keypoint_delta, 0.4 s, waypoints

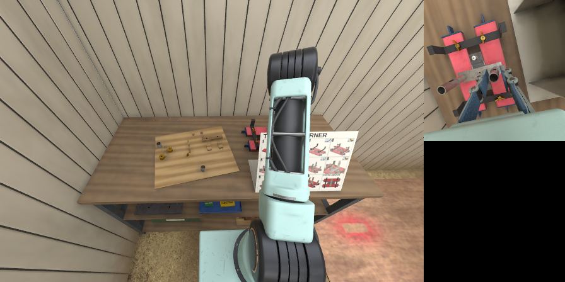R 379 606 597, 21 98 2, 1 1 -100, 32. Base. Head -2 48. Camera 727, 0 75 66, 100 0 0

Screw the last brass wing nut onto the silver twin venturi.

R499456499500500501500500501 B500500500
